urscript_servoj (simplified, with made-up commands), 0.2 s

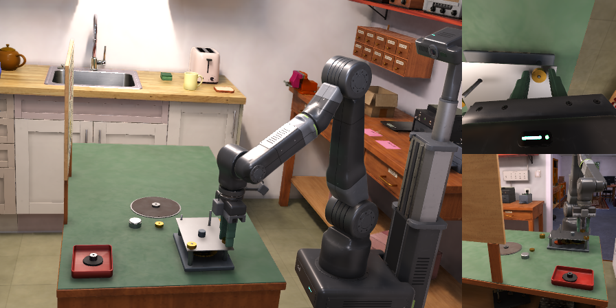R joints -26 22 98 0 60 -167, 454 118 81, 0 0 -100, -22 97 0, 33. Torso joints 410. Base. Camera 733 1509 798, -18 -93 -32, -98 15 10
servoj([-0.4500, 0.3902, 1.7026, -0.0029, 1.0466, -2.9146])
rq_move(178)
set_torso([0.410])
set_base([0.000, 0.000, 0.0000])

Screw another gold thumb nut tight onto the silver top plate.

servoj([-0.4498, 0.3902, 1.7029, -0.0026, 1.0459, -2.9131])
rq_move(231)
